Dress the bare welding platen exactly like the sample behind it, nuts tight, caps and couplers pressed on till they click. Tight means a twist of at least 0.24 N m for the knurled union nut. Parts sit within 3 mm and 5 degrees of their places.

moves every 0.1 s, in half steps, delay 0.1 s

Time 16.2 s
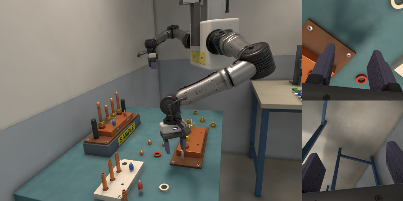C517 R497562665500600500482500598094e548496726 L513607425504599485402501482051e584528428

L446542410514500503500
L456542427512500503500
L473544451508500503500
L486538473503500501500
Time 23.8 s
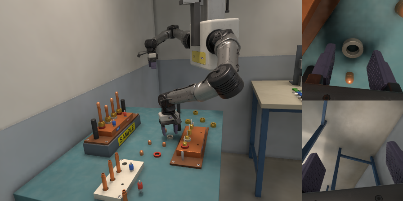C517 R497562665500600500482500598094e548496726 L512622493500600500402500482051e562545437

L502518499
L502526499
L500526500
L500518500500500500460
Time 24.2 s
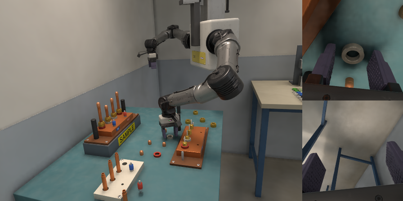C517 R497562665500600500482500598094e548496726 L512626493500600500402500482051e562546437

L500508500500500500460
L500502500501500502460
hold
L500500500500500500500
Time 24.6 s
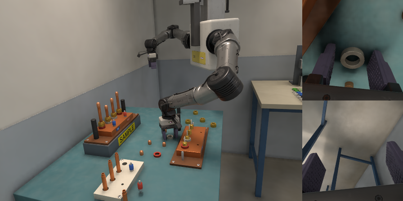C517 R497562665500600500482500598094e548496726 L512628493500600500402500482049e562547438

L500500500500500500460
L500500500500500500464
hold
L502488499
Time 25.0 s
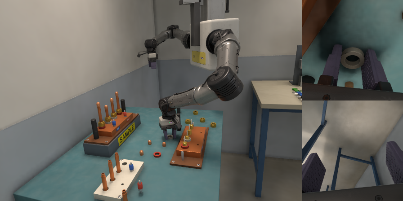C517 R497562665500600500482500598094e548496726 L512628493500600500402500482033e562547438

L500466500
L505434496
L515404489
L539394479
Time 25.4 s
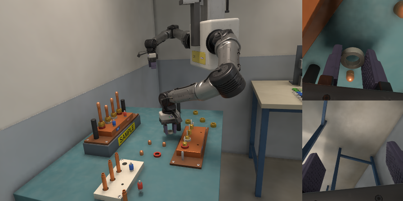C517 R497562665500600500482500598094e548496726 L513618492499600500402499482033e564544436

L567404463
L585432455
R502500499 L589466454
L571496463
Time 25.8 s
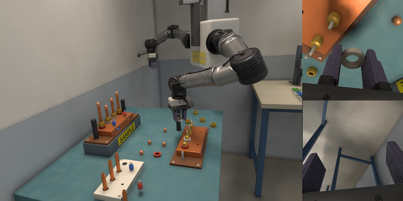C517 R497562665500600500482500598094e548496726 L527600485499600500402499482033e579531429

L543516478
L519520490
hold
hold
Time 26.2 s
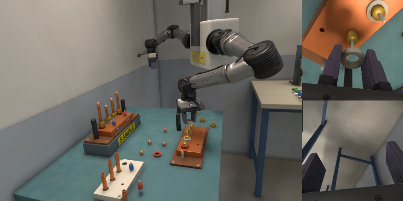C517 R497562665500600500482500598094e548496726 L536603481500600500402500482033e590526428

hold
L499520498
L499540498
L500546500
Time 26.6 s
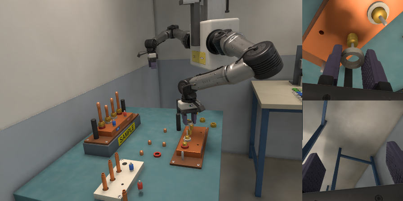C517 R497562665500600500482500598094e548496726 L536604480500600500402500482033e590527428

L500540500
L500536500
L500532500
L500532500
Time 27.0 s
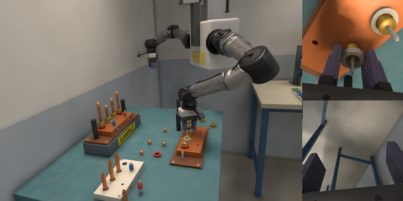C517 R497562665500600500482500598094e548496726 L536614480500600500402500482033e588531429

L500528500
L500518500
L500506500
hold
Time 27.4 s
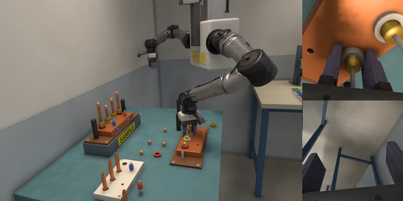C517 R497562665500600500482500598094e548496726 L536618480500600500402500482033e586533429

hold
L500504500500500500515
L500504500500500500511e493494499
Le494498501
hold
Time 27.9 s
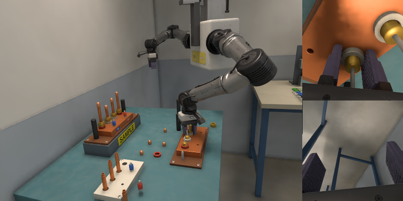C517 R497562665500600500482500598094e548496726 L536618480500600500402500482033e586533429

hold
hold
L500488500
L500466500
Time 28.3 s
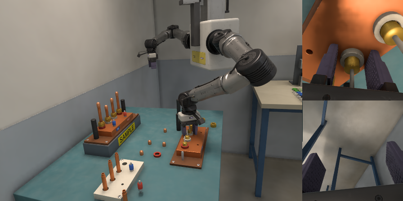C517 R497562665500600500482500598094e548496726 L536619480500600500402500482044e585533429

L499438498500500500507
L493414494498498501500
L466420477495492498500
L424454450488484497500
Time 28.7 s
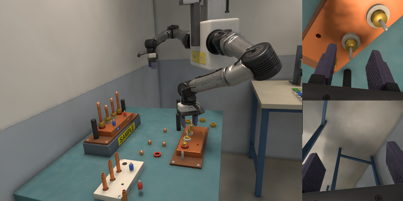C517 R497562665500600500482500598094e548496726 L535604479500600499402500481051e589528428

L392488431481478495500
L383508424478476494500e420520512
L387524422480476493500
L389538423480474493500
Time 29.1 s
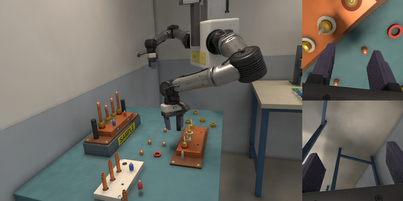C517 R497562665500600500482500598094e548496726 L514602465505599487406501466051e579530429

L408556437480476493500
L434570456482480494500
L462570473487486495500
L483556485
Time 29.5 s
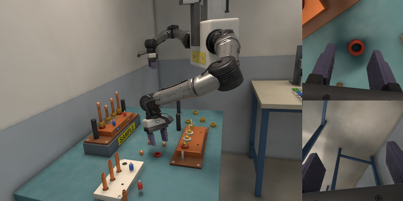C517 R497562665500600500482500598094e548496726 L497614453514596477413501451051e562537435

L496536495496498500500
hold
L500504500
hold
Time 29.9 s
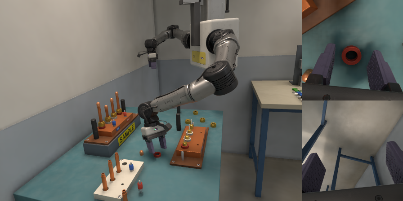C517 R497562665500600500482500598094e548496726 L496621451515595474414500449051e558541437

hold
L500512500
L500524500
L500530500
L500526500500500500460
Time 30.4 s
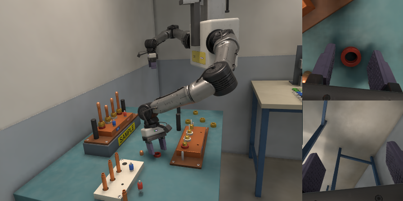C517 R497562665500600500482500598094e548496726 L495622451515595474414500450051e557543438

L500514500500500500460
L500504500500500500460
hold
hold
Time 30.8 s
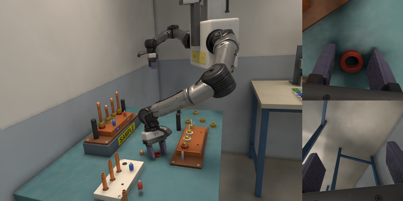C517 R497562665500600500482500598094e548496726 L495626451515595474414500450051e556544439

L500500500500500500460
L500500500500500500465
hold
L500496500
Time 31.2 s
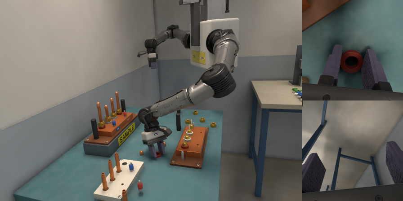C517 R497562665500600500482500598094e548496726 L495626451515595474414500450032e556544439

L503478501500498500500
L507454506500492500500
L527428523500482500500e522464480
L551416544500472500500e533460475
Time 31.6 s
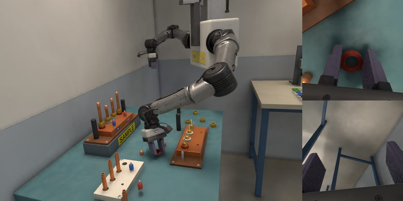C517 R497562665500600500482500598094e548496726 L496623452515595474414500449032e558542437

L575422564502464499500e540466477
L592438578502460499500
L602454587501458497500
L606468592501458497500
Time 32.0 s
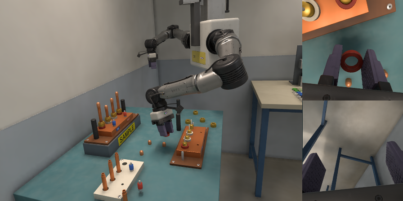C517 R497562665500600500482500598094e548496726 L510606464520596479430499429032e566535433

L604472593501458497500
L604474591502460499500
L593484580502466499500
L578498567501472497500
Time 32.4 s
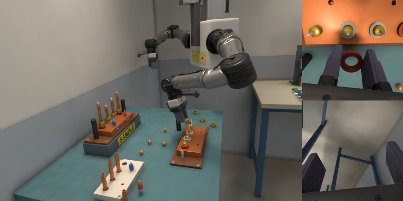C517 R497562665500600500482500598094e548496726 L531599484525596486454499411032e572535431

L550512546501482497500
L526522526
L510518509500498500500
L503506503500498500500
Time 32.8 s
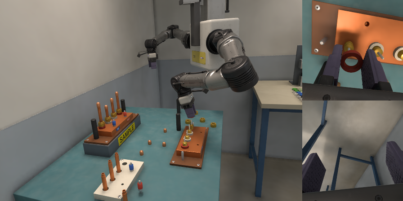C517 R497562665500600500482500598094e548496726 L542600494528596490466500406032e573538432

hold
hold
L500520500e493502503
L500540500
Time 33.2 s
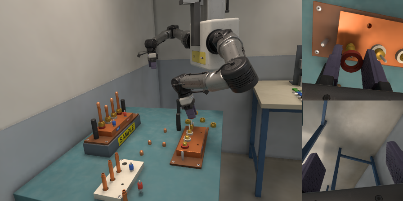C517 R497562665500600500482500598094e548496726 L543601495528596490467500406032e573539432

L500544500
L500540500
L499536498
L500532500
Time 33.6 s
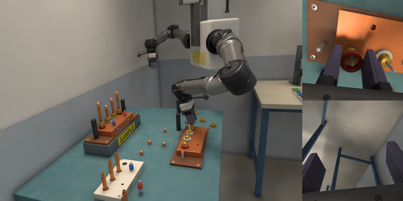C517 R497562665500600500482500598094e548496726 L543610495528595490467500406032e571541433

L500532500
L500530500
L500518500
hold
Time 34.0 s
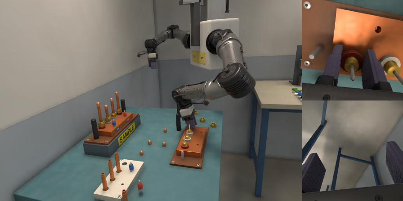C517 R497562665500600500482500598094e548496726 L543617494528595490467500406032e571545434

hold
L500502500500500500515
L500502500500500500512
hold
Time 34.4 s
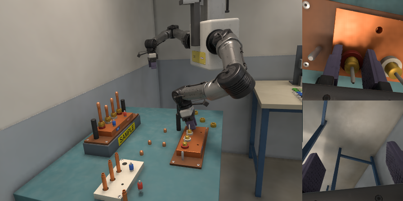C517 R497562665500600500482500598094e548496726 L543617495528595490467500406034e571545434

hold
hold
hold
L500488500
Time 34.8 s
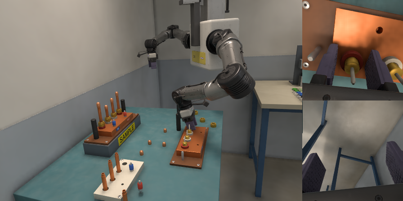C517 R497562665500600500482500598094e548496726 L543617495528595490467500406044e571545434

L500466500
L497438499500502500490
L496416495
L476420475500516500500
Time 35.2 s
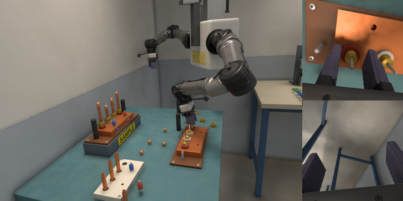C517 R497562665500600500482500598094e548496726 L542608494528596490466500406034e572542433

L446448445500540500500
L422478424499560498500
L416496420499568498500
L419502421497572499500
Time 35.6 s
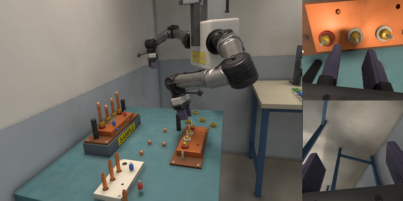C517 R497562665500600500482500598094e548496726 L531599482524595482439500421034e572535431

L421506421497572499500e491486499
L419506421497572499500e489486500
L417506422498574501500e493484499
L418506424498574501500
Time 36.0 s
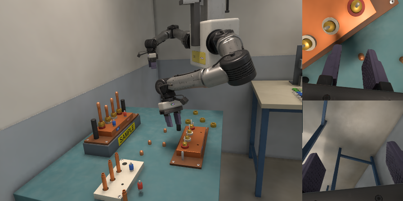C517 R497562665500600500482500598094e548496726 L516600468514595473410501456034e571532431

L420506423496572502500
L418506424496572502500
L416506425498574501500
L417506427499574503500
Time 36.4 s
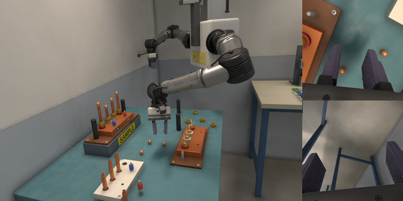C517 R497562665500600500482500598094e548496726 L498601449496595468401501514034e569530431

L419506426499572503500
L419506428497572503500
L418506429497572503500
L422510433499566503500
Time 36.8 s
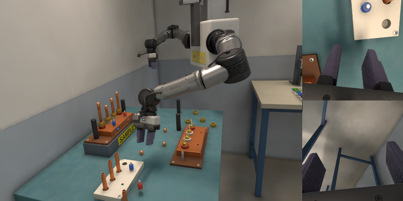C517 R497562665500600500482500598094e548496726 L481602434480594474421500562034e566530432

L430516438499556503500
L447524453499540503500
L469530472499522503500
L486526488
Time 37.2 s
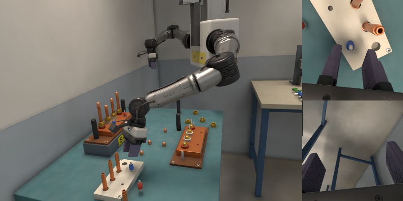C517 R497562665500600500482500598094e548496726 L468606422471594482448500585034e559533435

L497516497
hold
hold
hold
L499524498e493504505
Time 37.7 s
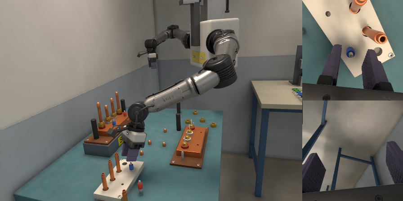C517 R497562665500600500482500598094e548496726 L467608421470594483449500586034e557535436

L499548498e485514511
L500556500
L501548502500500500466
L500530500
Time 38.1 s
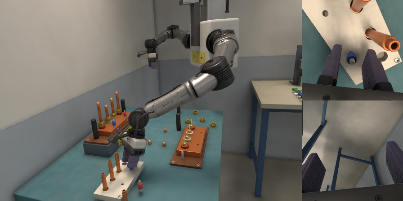C517 R497562665500600500482500598094e548496726 L467616421470594483449500586034e554537438

hold
hold
hold
hold
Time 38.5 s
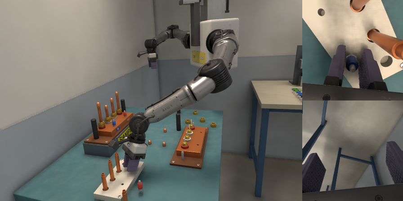C517 R497562665500600500482500598094e548496726 L467620421470594483449500586019e553539439

hold
hold
L500496500
L500478500
L503454501
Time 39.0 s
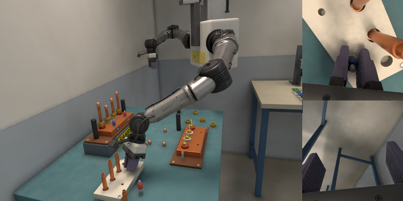C517 R497562665500600500482500598094e548496726 L467620421470594482449500586015e553539439

L515422505500490500500
L533402512500478500500
L565406525500466500500
L594424536502458499500
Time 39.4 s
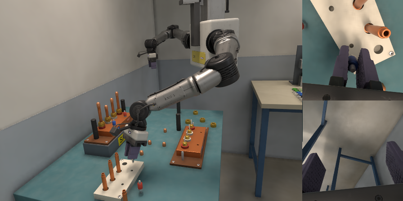C517 R497562665500600500482500598094e548496726 L469608422471594481445500583015e560532434

L615450547502454499500
L624470552501454497500
L627486553501454497500
L628496552502454499500
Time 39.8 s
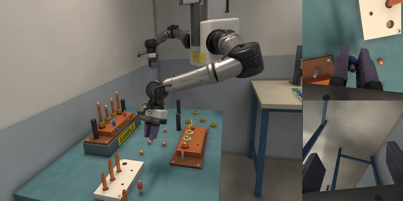C517 R497562665500600500482500598094e548496726 L489593430477594473423499563015e579525428

L629502554502454499500
L629508554501454497500
L627522553501454497500
L619538550499456498500
